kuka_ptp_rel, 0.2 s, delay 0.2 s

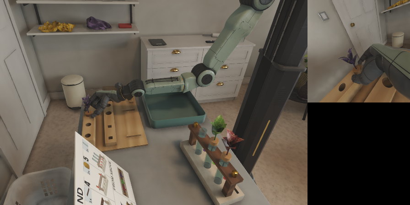R joints -17 21 67 -23 -28 93, 808 219 81, 56 61 -56, 74 -67 1, 29, tips 19 23 149, 20 90 150, 8 52 89, -14 48 79. Torso joints 688. Base. Camera 459 975 671, 4 -83 -56, -100 -7 3

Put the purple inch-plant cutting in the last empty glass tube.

PTP_REL {A1 -0.01, A2 0.02, A3 0.07, A4 0.04, A5 -0.08, A6 -0.04}
GRIP(30.1)
SET_thumb({thumb_x -0.3, thumb_y -1.0, thumb_z -1.0})
